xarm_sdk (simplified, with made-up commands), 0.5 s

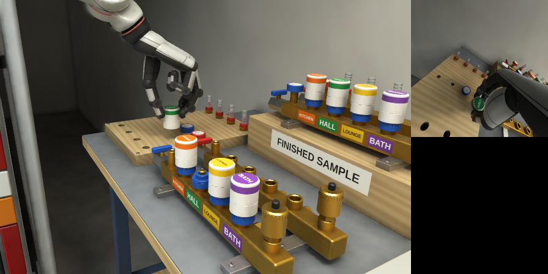R 648 14 964, 0 0 -100, 96 -29 0, 30, tips 21 41 176, 33 93 178, 8 92 178, -14 60 80, -31 59 73. Base. Camera 153 -672 1202, 62 70 -34, 75 -66 2
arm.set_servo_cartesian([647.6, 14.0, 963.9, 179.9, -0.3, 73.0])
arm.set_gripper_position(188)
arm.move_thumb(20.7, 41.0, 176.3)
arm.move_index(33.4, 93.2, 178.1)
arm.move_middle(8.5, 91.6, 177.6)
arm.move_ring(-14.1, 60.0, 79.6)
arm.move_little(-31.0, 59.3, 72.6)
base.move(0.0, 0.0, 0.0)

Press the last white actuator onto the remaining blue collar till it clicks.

arm.set_servo_cartesian([618.9, 25.1, 953.5, 179.8, 0.5, 51.6])
arm.set_gripper_position(94)
arm.move_thumb(24.8, 74.2, 165.2)
arm.move_index(30.9, 75.4, 172.3)
arm.move_middle(8.0, 76.0, 171.6)
arm.move_ring(-14.3, 60.4, 79.1)
arm.move_little(-30.4, 59.3, 72.6)
base.move(0.1, 0.0, 0.0)
